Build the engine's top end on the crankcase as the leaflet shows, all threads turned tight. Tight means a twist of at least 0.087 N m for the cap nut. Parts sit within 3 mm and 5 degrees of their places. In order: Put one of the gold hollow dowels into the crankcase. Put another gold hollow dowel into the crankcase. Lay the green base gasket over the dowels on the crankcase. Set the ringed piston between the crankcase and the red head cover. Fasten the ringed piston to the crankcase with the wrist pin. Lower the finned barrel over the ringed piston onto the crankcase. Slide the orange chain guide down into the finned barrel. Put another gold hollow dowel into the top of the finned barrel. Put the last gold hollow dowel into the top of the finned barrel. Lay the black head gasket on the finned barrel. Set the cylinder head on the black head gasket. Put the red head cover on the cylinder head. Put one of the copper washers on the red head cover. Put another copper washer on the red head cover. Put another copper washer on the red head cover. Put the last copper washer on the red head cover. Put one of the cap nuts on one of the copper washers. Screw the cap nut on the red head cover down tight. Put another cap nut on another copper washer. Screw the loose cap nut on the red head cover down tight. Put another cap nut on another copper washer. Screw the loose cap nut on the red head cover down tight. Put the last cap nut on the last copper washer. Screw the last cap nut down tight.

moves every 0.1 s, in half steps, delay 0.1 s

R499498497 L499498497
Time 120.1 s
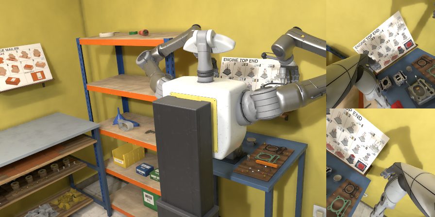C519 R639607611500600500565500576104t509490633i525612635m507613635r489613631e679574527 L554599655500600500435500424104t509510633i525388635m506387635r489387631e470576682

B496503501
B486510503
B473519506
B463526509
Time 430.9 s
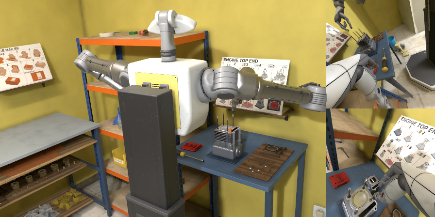C519 R582641643480598504518500598007t516534634i517567635m507547580r489544571e644603547 L470680668500600500406500535074t509510633i516388634m506453581r489457572e388567668

hold
R515514501501506503500t500498500i500502500
R530530505501514503500
R547550509503520505500
R561564512503526505500
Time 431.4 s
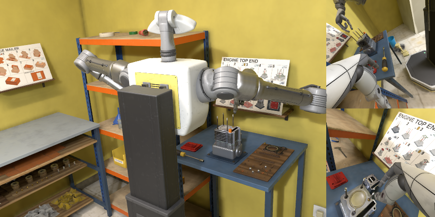C519 R586645644479598506524500597009t515532634i517568635m507547580r489544571e643608543 L470680668500600500406500535074t509510633i516388634m506453581r489457572e388566668

R572572513503530505500
R573574515504530506500
R573576513504532506500e482548477
R572578513504532506500e480546483
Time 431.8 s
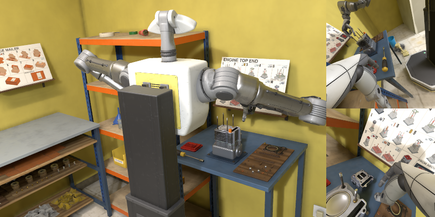C519 R600659648476596511542500591010t515532634i517568635m507547580r489544571e640616538 L470680668500600500406500535074t509510633i516388634m506453581r489457572e388566668

R571578515505532504500
R573576515505532504500
R573576513505532504500
R571576515508532502500
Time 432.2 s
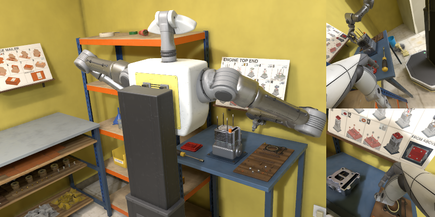C519 R618678652475595520565501576010t515532634i517568635m507547580r489544571e634629535 L470680668500600500406500535074t509510633i516388634m506453581r489457572e388566668

R569572514508530502500
R563566512506528502500e470540513
R546548509504522501500
R528528505504514499500
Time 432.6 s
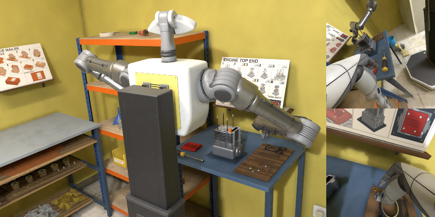C519 R632694656477593528579501561010t515532634i517568635m507547580r489544571e628637537 L470680668500600500406500535074t509510633i516388634m506453581r489457572e388566668

R514514502
R506506500500504500500
R503502497500502500500
hold
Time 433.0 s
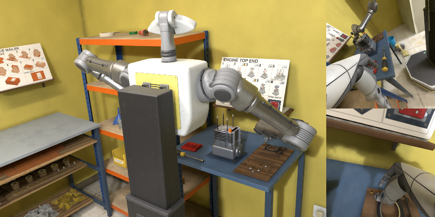C519 R635696657478593530582500557010t515532634i517568635m507547580r489544571e627639538 L470680668500600500406500535074t509510633i516388634m506453581r489457572e388566668

hold
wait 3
R500498500
hold
hold
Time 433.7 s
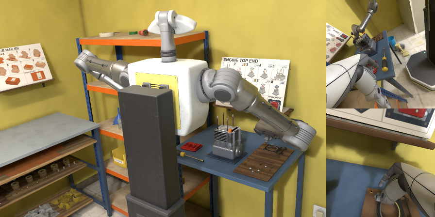C519 R635697657479593530582500557010t515532634i517568635m507547580r489544571e627639538 L470680668500600500406500535074t509510633i516388634m506453581r489457572e388566668

R499498497
hold
R498500499
R490508505
R481516513
R484518511500498500500
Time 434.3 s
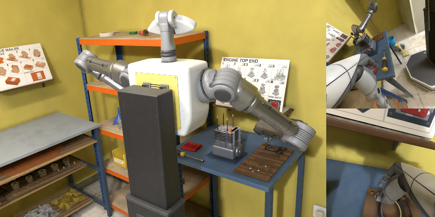C519 R633698658479593530582500557010t515532634i517568635m507547580r489544571e625641540 L470680668500600500406500535074t509510633i516388634m506453581r489457572e388566668

R489516507
R492514504
R497514501
hold
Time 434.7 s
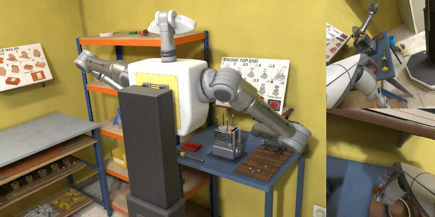C519 R631702660478593530581500558010t515532634i517568635m507547580r489544571e623643542 L470680668500600500406500535074t509510633i516388634m506453581r489457572e388566668

hold
Rt500502500i499499500
Rt501506500i500495500
hold
Rt501505500i501495500
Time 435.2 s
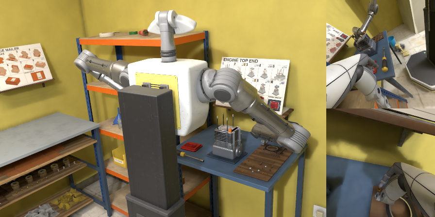C519 R631702661478593530581500558004t516536634i517565636m507547580r489544571e623643542 L470680668500600500406500535074t509510633i516388634m506453581r489457572e388567668

Rt501505500i501495500
Rt501504500i501495500
Rt501505500i500495500
Rt500504498i500496498
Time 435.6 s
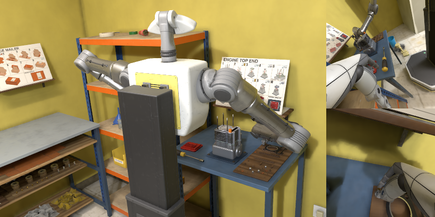C519 R631702661478593530581500558000t516539635i517562636m507547580r489544571e623643542 L470680668500600500406500535074t509510633i516388634m506453581r489457572e388566668

Rt501506497i501494497m500500497r500500497
Rt500506497
Rt501508498i501492498m500500496r500500497
Rt501507499i501493499m500500497r500500497
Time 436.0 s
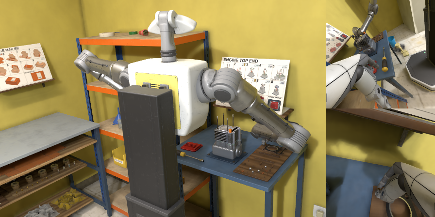C519 R631703661478593530581500558000t517539634i518561635m507547577r489544568e623643542 L470680668500600500406500535074t509510633i516388634m506453581r489457572e388567668

Rt501506499i501494499m500500497
R499496497t500506499r500501498
R499486497
R497470497500498500500m500500499
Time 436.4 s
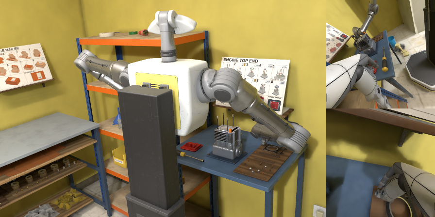C519 R631701661479593530581500558000t517539635i518561636m507547574r489544566e623643542 L470680668500600500406500535074t509510633i516388634m506453581r489457572e388566668

R489456490500492500500e524474491
R476446482500486500500e531464483
R464430476500478500500e537456476
R455414471500472500500e542446474
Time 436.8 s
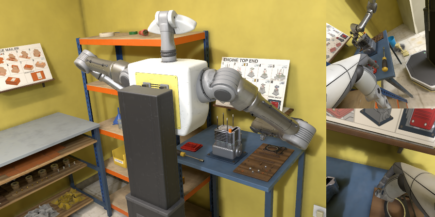C519 R626690658476593528575499566000t517539635i518561636m507547573r489545565e629636538 L470680668500600500406500535074t509510633i516388634m506453581r489457572e388566668

R450410467499468502500e544438474
R450410467499468502500e543432478
R449408469499468502500t501507498i501493498e541428484
R447408468499468502500t501508498i501492498m500500499r500500499e536428486
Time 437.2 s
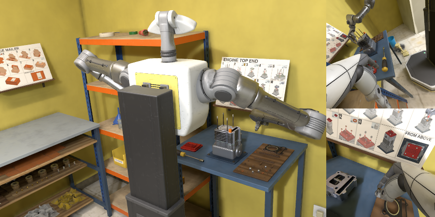C519 R615670651471593522558499581000t517539635i518561636m507547573r489545565e638622532 L470680668500600500406500535074t509510633i516388634m506453581r489457572e388567668

R447408468499468502500t501508498e533426490
R447410470499468502500t501508498
R440420472499468504500t501507498i501492497m500500499r500501499
R432432476499468504500
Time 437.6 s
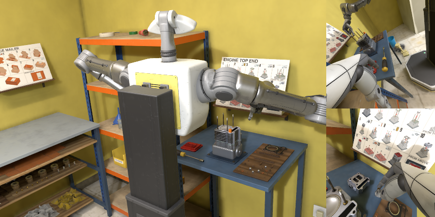C519 R602652644466593515538499593000t517539635i518561636m507547572r489545564e644608530 L470680668500600500406500535074t509510633i516388634m506453581r489457572e388567668

R424448482499468502500
R414460487499468502500
R404476492499468502500
R399488494500468500500
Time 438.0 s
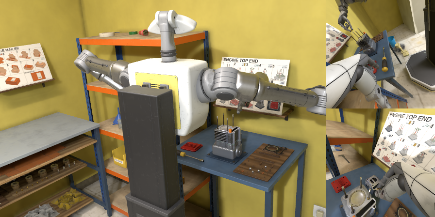C519 R583643641463593506515499599000t517539635i518560636m507547572r489546564e645604536 L470680668500600500406500535074t509510633i516388634m506453581r489457572e388567668

R398496496500470500500
R404498496499472502500e490506564
R432498497499480502500t501507498i501493498e490502549
R457496496499488502500t501508498
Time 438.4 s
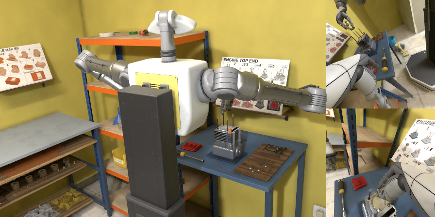C519 R564643641463593498495500600000t517539635i518560636m507547572r489546564e643606549 L470680668500600500406500535074t509510633i516388634m506453581r489457572e388566668

R478498495500494500500t501507498i501494498
R490498497500496500500t501506498m500500501r500499501
R497498497
R499498497
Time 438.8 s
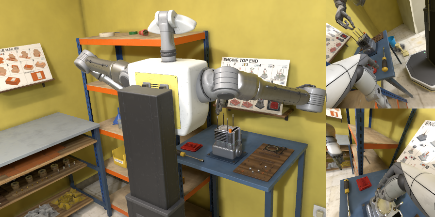C519 R561643641463593497492500600000t517539635i518561636m507547573r489545565e642606552 L470680668500600500406500535074t509510633i516388634m506453581r489457572e388567668

hold
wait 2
R499504497
R499510497
R501510498
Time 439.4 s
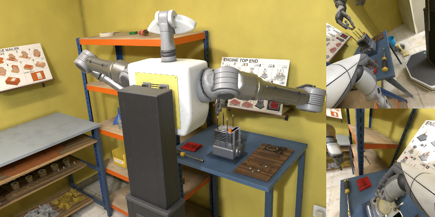C519 R560643641463593497492500600000t517539635i518561636m507547573r489545565e642607552 L470680668500600500406500535074t509510633i516388634m506453581r489457572e388567668

R501508496
R499506496
R499506496
R501506498
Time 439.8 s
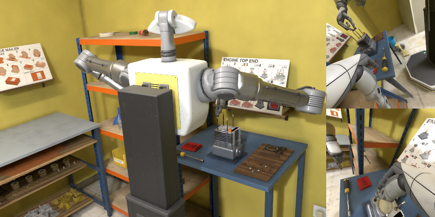C519 R560645641463593497492500600000t517539635i518561636m507547573r489545565e642608551 L470680668500600500406500535074t509510633i516388634m506453581r489457572e388567668

R501506498
hold
hold
hold
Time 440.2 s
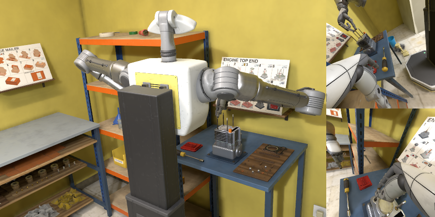C519 R560647641463593497492500600000t517539635i518560636m507547573r489545565e641609551 L470680668500600500406500535074t509510633i516388634m506453581r489457572e388567668

R501514496
R501530496
R499544496
R499552496
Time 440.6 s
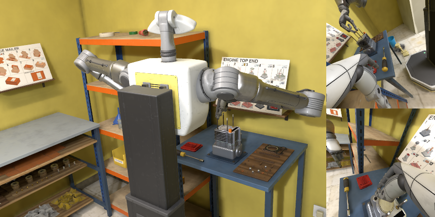C519 R560651641463593497492500600000t517539635i518560636m507547573r489545565e640613550 L470680668500600500406500535074t509510633i516388634m506453581r489457572e388567668

R501552498
R501546496
R501534496
R499522496t500505499i500496499
